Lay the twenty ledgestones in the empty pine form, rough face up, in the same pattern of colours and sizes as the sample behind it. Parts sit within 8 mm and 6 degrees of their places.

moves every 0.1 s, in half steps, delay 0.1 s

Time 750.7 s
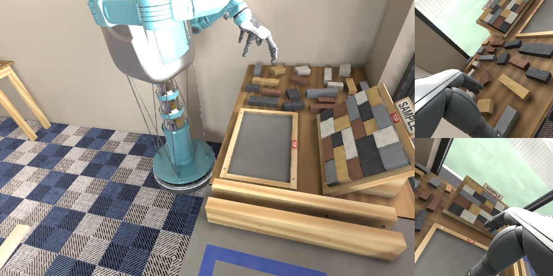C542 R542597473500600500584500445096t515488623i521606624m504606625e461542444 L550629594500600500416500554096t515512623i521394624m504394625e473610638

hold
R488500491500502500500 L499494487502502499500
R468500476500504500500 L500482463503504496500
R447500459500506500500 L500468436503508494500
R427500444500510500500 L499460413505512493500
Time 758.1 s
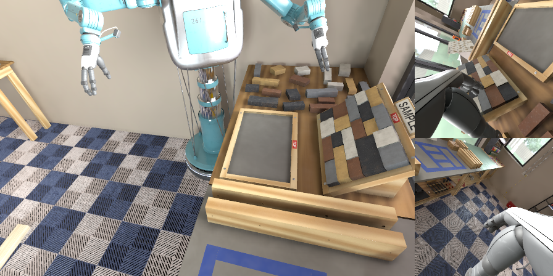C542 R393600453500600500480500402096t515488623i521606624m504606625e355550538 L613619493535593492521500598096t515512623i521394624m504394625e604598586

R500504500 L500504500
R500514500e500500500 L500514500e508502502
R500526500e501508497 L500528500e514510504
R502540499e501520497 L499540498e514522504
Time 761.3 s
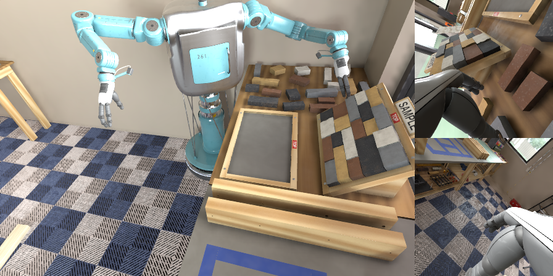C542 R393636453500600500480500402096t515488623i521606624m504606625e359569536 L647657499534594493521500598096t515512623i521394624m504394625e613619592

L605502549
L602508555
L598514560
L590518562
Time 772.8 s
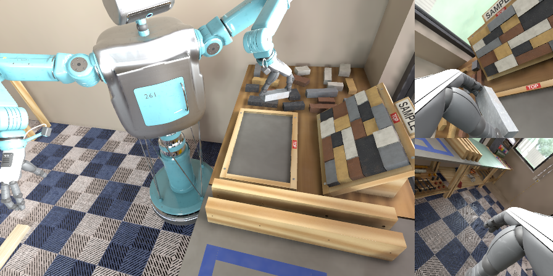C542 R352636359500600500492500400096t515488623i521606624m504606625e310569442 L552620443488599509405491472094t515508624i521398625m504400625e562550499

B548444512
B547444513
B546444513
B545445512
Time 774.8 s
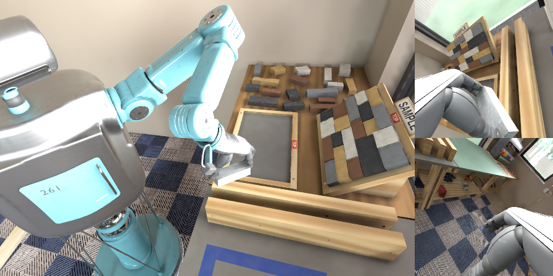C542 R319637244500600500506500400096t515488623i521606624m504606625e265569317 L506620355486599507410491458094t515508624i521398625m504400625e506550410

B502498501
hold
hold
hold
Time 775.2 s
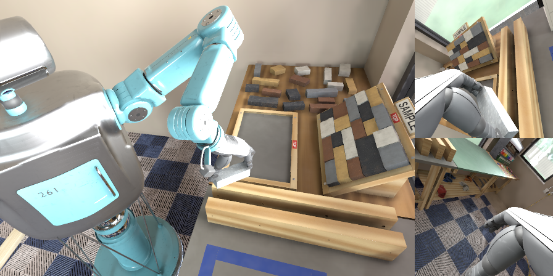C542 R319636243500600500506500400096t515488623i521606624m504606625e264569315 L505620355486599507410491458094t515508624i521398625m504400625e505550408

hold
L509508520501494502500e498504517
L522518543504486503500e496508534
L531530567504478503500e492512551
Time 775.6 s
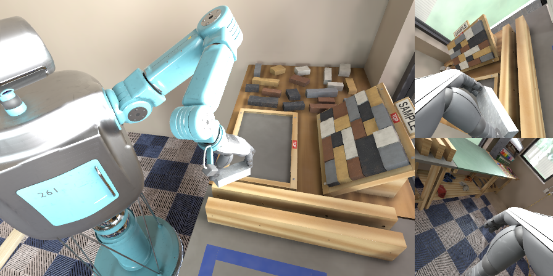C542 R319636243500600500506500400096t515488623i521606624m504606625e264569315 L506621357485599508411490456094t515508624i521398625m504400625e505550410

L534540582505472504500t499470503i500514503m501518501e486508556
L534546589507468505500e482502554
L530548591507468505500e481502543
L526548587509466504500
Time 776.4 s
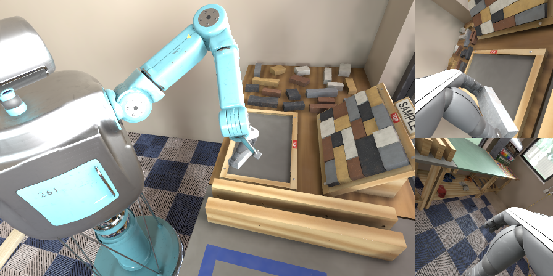C542 R319636243500600500506500400096t515488623i521606624m504606625e264569315 L516641391474596509440491420094t515508624i521398625m504400626e500553426

L491574558512466505500
L484570548512468505500
L480554541511472503500
L480532530508478502500
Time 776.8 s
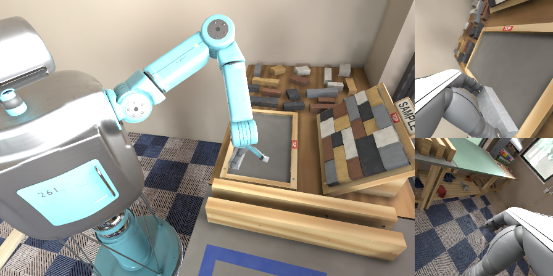C542 R319636243500600500506500400096t515488623i521606624m504606625e264569315 L514654401469594510459496409094t515508624i521398625m504400626e504559425

L484512520506482503500
L490502510505490502500
hold
hold
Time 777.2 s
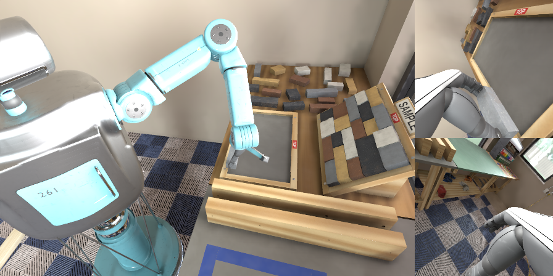C542 R319636243500600500506500400096t515488623i521606624m504606625e264569315 L511658406466593511472500404094t515508624i521398625m504400626e505562425

hold
L508496509496500497500
L514498517494500494500
L512508514
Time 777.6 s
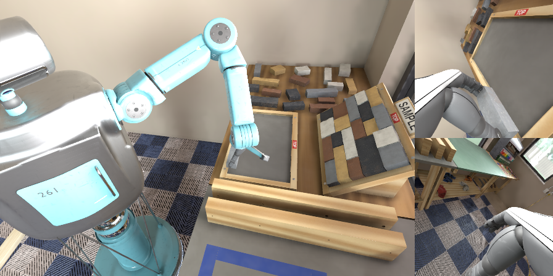C542 R319636243500600500506500400096t515488623i521606624m504606625e264569315 L511658407466594510472500404094t515508624i521398625m504400626e505561425

L505524504
L500534500
L500536500
L497532499
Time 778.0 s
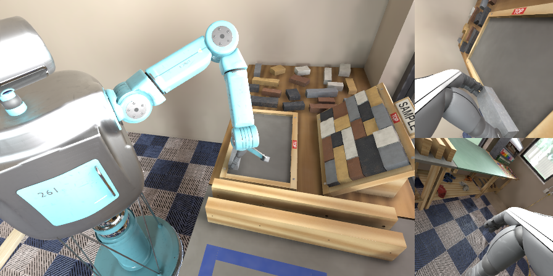C542 R319636243500600500506500400096t515488623i521606624m504606625e264569315 L513663409468594508472499404094t515508624i521398625m504400626e505563425

L496528497
L494520497
L494512497
L495508498
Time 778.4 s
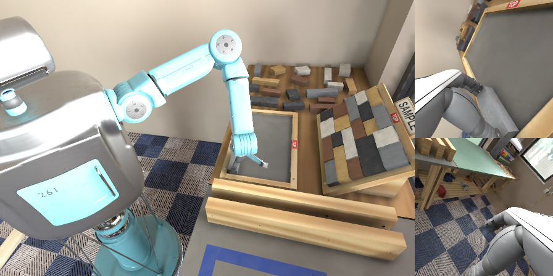C542 R319636243500600500506500400096t515488623i521606624m504606625e264569315 L512669408468594508472499404094t515508624i521398625m504400626e507569425

hold
L499502498
hold
hold
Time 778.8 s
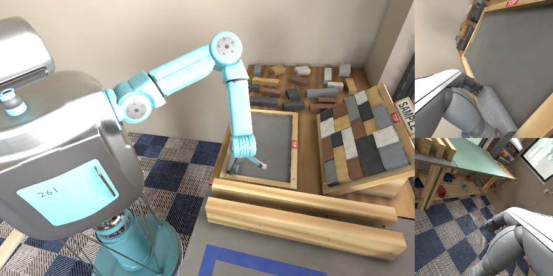C542 R319636243500600500506500400096t515488623i521606624m504606625e264569315 L511670408468594509472499404094t515508624i521398625m504400626e507570425

hold
L500502500t500485503i499507502m500509500
Lt501500500i500501500m500501500
Lt500501500i500499500m500499500
Lt500501500i501499500m500498500
Li500498499m500498500
Lt500501500i500497499m500497500
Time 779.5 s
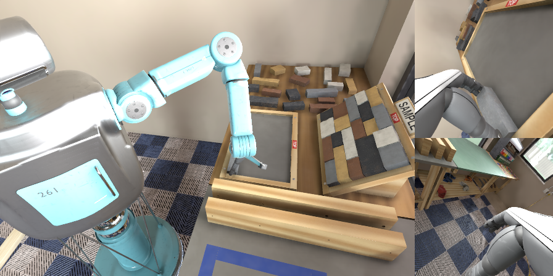C542 R319636243500600500506500400096t515488623i521606624m504606625e264569315 L511670408468594509472499404096t515511623i520397625m504398626e507570425

Lt500503499i500496498m500497499
Li500498499
Lm500498499
hold
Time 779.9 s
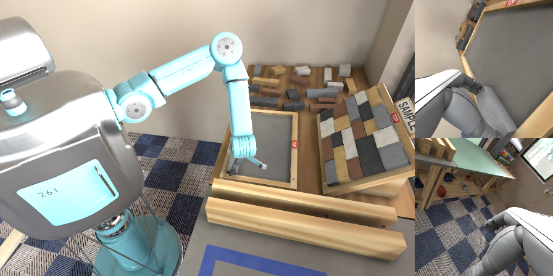C542 R319636243500600500506500400096t515488623i521606624m504606625e264569315 L511670408468594508472499404096t515514623i520396625m504395625e507570425

Li501497499m500499500
Li501496498
Li501496498
L500496500
L500480500
L500462500
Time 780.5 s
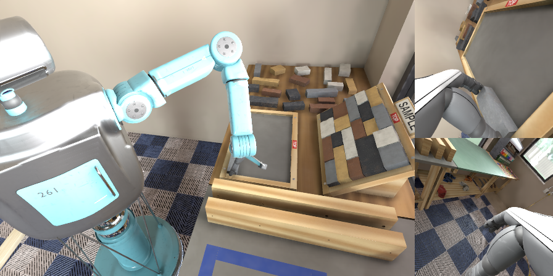C542 R319636243500600500506500400096t515488623i521606624m504606625e264569315 L511670408468594508472499404096t515514622i521395624m504393625e507570425

L500446500i500497499m500499500
L500440500
L500452500m500499499
L500470500
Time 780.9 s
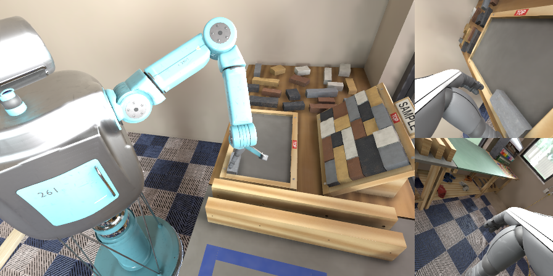C542 R319636243500600500506500400096t515488623i521606624m504606625e264569315 L511658408469595508471499404096t515514622i521393624m504393625e504561425

L500486500
L500496500
hold
hold
L503500501499498498500
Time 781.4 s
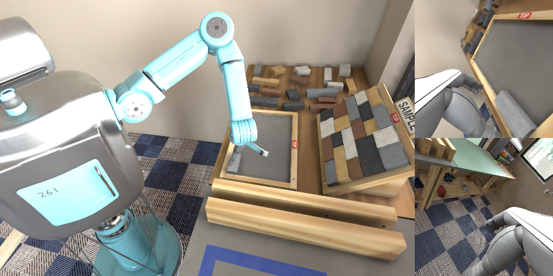C542 R319636243500600500506500400096t515488623i521606624m504606625e264569315 L511656408468594508472499404096t515514622i521393624m504392624e503557426

L511498503500498496500
L526492506499498494500e496502509
L543486510499496489500e492504518
L559482515498492485500e489506525
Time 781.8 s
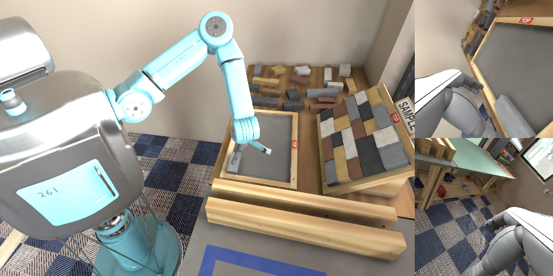C542 R319636243500600500506500400096t515488623i521606624m504606625e264569315 L515655409471596507473499404096t515514622i521393624m504392624e502557426

L570476523499488482500e488510527
L578468532498486480500e485512534
L582464544498484480500e482514538
L580464552498482480500e482520538
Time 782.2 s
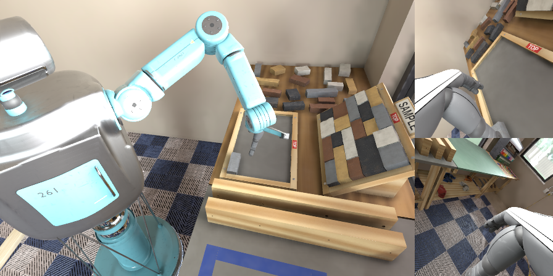C542 R319636243500600500506500400096t515488623i521606624m504606625e264569315 L528650413482598504480501402096t515514622i521393624m504392624e500558433

L574464557499480482500e484524537
L563466563500480484500e485526534
L552472567501478486500e485528531
L540478567501478490500e488530527
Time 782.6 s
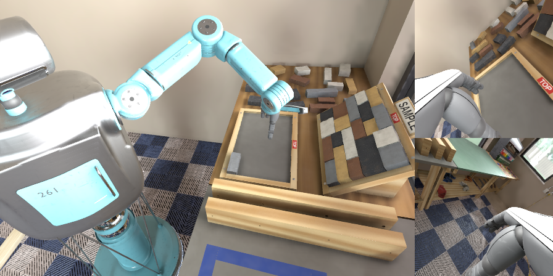C542 R319636243500600500506500400096t515488623i521606624m504606625e264569315 L544643425494600501495501400096t515514622i521393624m504392624e496563440

L530482561501480493500e489530525
L520488553500484496500e490526519
L515494542498486497500e491524517
L510496534499488498500e496516509
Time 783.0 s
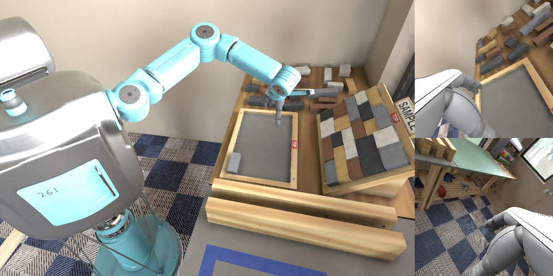C542 R319636243500600500506500400096t515488623i521606624m504606625e264569315 L551639437499600501509501400096t515514622i521392624m504392624e493569445

L506498522e498510505
hold
hold
hold
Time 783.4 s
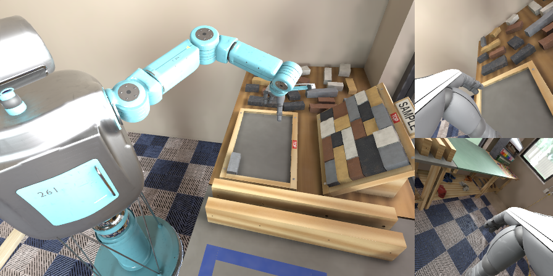C542 R319636243500600500506500400096t515488623i521606624m504606625e264569315 L553638442500600500515500401096t515514622i521392624m504392624e493572447

hold
B499501500
B497505502
L499500503500498500500 B493511504
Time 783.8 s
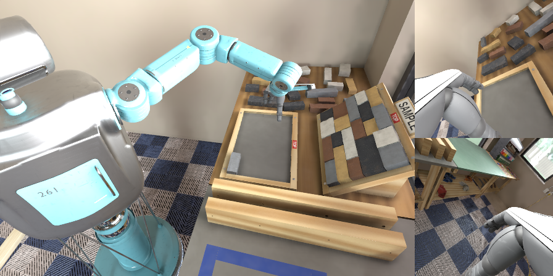C542 R319637243500600500506500400096t515488623i521606624m504606625e264569315 L553638443500600500514500401096t515514622i521392624m504392624e493572447

L502502503 B487519507
B482526510
B477533513
B473538516
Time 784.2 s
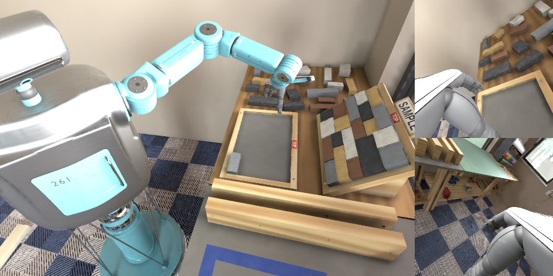C542 R328636252500600500509500400096t515488623i521606624m504606625e270569321 L556638457500600500518500402096t515514622i521392624m504392624e496572457

B469544517
B466548519
B464551520
B462554522
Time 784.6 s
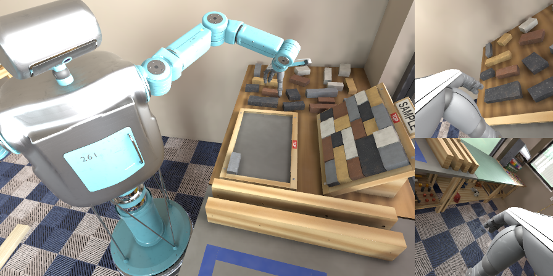C542 R345636271500600500514500401096t515488623i521606624m504606625e283569336 L563638488500600500523500403096t515514622i521392624m504392624e502572484

B460556522
B460556522
B461555522
B462554522
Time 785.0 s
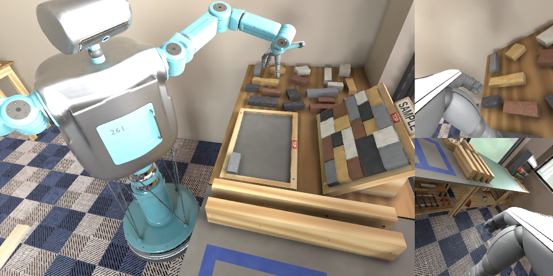C542 R366636297500600500521500402096t515488623i521606624m504606625e299569356 L568638528500600500530500405096t515514622i521392624m504392624e508572519

L499500498 B463552521
B465549519
B468545517
B472540516
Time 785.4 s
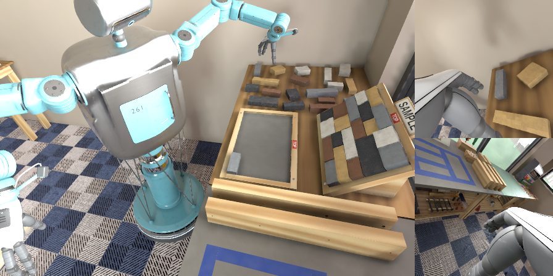C542 R383636321500600500527500404096t515488623i521606624m504606625e313569377 L570639564500600500536500407096t515514622i521392624m504392624e511572552

B477534514
B481527511
B486520508
B491513505
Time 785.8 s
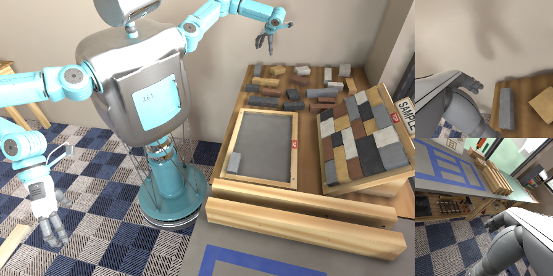C542 R393636336500600500530500405096t515488623i521606624m504606625e322569391 L571639587500600500539500408096t515514622i521392624m504392624e512572575

B496506502
hold
hold
hold
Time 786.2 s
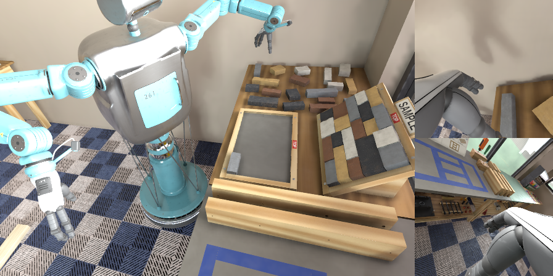C542 R395636339500600500531500405096t515488623i521606624m504606625e324569394 L571638590500600500540500408096t515514622i521392624m504392624e512572580

hold
L507504487500508500500t500501500m500499500
L516506471500518500500t500507496i500492495m500493496
L525508454500528500500t500511493i500489493m500489493
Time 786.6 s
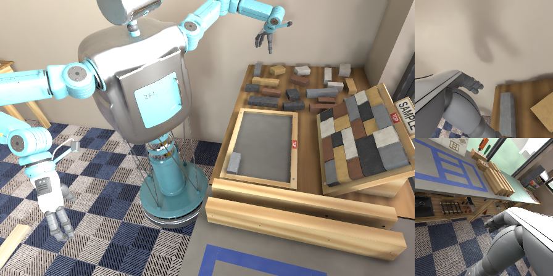C542 R395636339500600500531500405096t515488623i521606624m504606625e323569394 L572639589500600500536500407096t515515622i521392623m504392624e512572580

L530510444500534500500t501509494
L532512438500538500500
L532512438500538500500t498502498i500498498
L532512438500538500500t500501499
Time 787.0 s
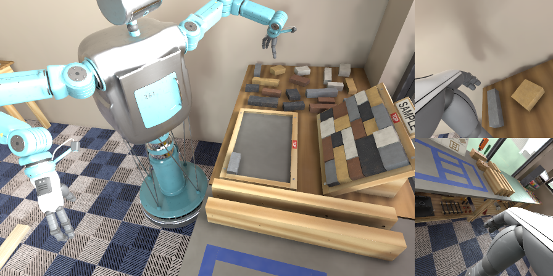C542 R395636339500600500531500405096t515488623i521606624m504606625e324569394 L578641577499600500512500401096t516524616i521382617m504381617e515573578

L532512438500538500500
L532512438497538499500t501500500
L532510438497536499500
L532512438500536500500
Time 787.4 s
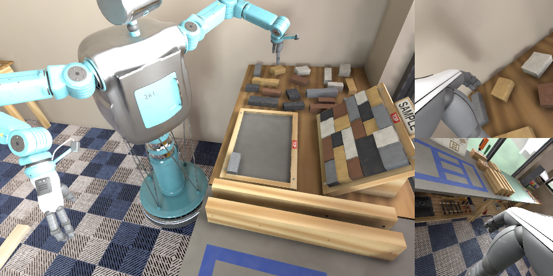C542 R395636339500600500531500405096t515488623i521606624m504606625e324569394 L585644564499600500484500401096t515525616i521382617m504381617e519575575

L532512438500538500500
L532512438500538500500
L531510441499538498500
L532512438499538498500
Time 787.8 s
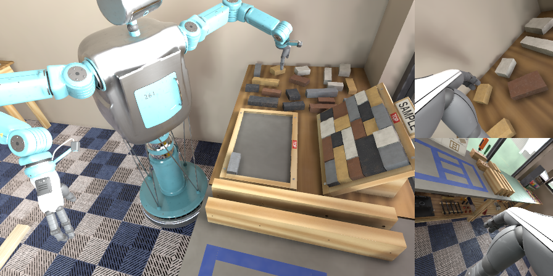C542 R395636339500600500531500405096t515488623i521606624m504606625e324569394 L591646551499600500458500409096t515525616i521382617m504381617e524578572

L532512438500538500500
L532512438500538500500
L532512438499538498500
L530512439499536498500
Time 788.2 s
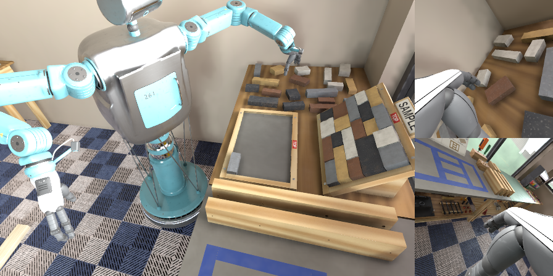C542 R395636339500600500531500405096t515488623i521606624m504606625e324569394 L598648538499600500435500424096t515525616i521382617m504381617e528582568

L531512441500536500500
L533512440500538500500
L532512438500538500500
L532512438499538498500
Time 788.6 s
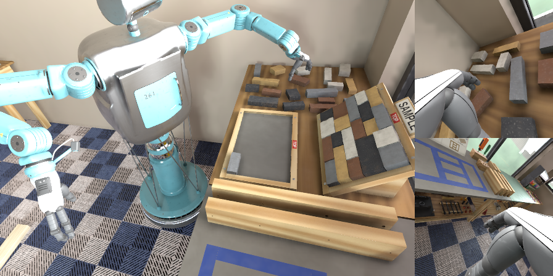C542 R395636339500600500531500405096t515488623i521606624m504606625e324569394 L605651525499600500417500445096t515525616i521382617m504381617e533586563

L532510438499538498500
L532510438500538500500
L532510438500538500500
L533512440497536499500
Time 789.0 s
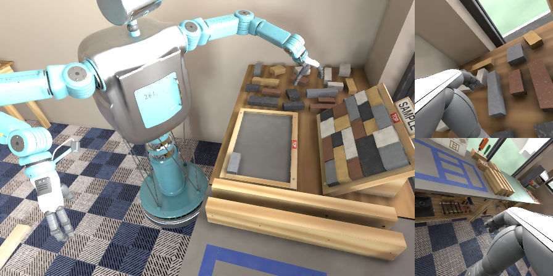C542 R395636339500600500531500405096t515488623i521606624m504606625e324569394 L611653514500600501406500467096t515525616i521382617m504381617e537591558

L533514440497536499500e516514468
L532520438500538500500
L532524438502538499500
L529532442499536498500
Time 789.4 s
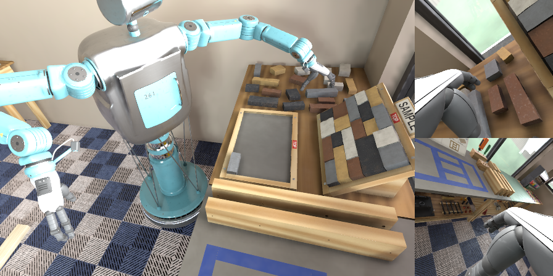C542 R395636339500600500531500405096t515488623i521606624m504606625e324569394 L617656501499600500400499493096t515525616i521382617m504381617e541595550

L528530448499534498500
L522522458500526500500
L516510468500518500500
L509504483499510498500
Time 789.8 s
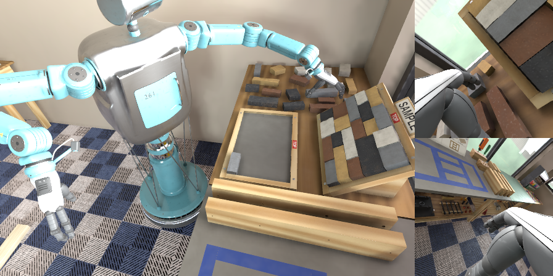C542 R395636339500600500531500405096t515488623i521606624m504606625e324569394 L623662490499600500401499517096t515525616i521382617m504381617e544600540

hold
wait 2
L500500500
Lt500503498i500497498m500497498
hold
